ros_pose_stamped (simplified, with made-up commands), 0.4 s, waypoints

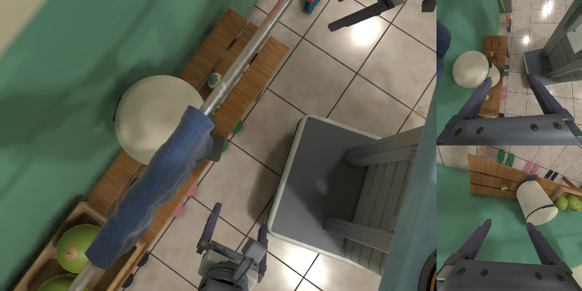R 474 -288 972, 58 21 -79, 0 97 26, 80. L 539 209 1054, -1 -55 -83, -99 10 -6, 80. Camera 596 169 1683, 4 -12 -99, -94 -33 0
right_pose: {position: {x: 0.4735, y: -0.2875, z: 0.9720}, orientation: {x: 0.040, y: 0.944, z: 0.126, w: 0.302}}
right_gripper: {position: 0.0800}
left_pose: {position: {x: 0.5393, y: 0.2090, z: 1.0537}, orientation: {x: 0.635, y: -0.716, z: 0.213, w: 0.197}}
left_gripper: {position: 0.0800}

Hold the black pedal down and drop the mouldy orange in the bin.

right_pose: {position: {x: 0.4842, y: -0.2855, z: 0.9786}, orientation: {x: 0.041, y: 0.929, z: 0.136, w: 0.342}}
left_pose: {position: {x: 0.5400, y: 0.2014, z: 1.0525}, orientation: {x: 0.590, y: -0.762, z: 0.195, w: 0.183}}
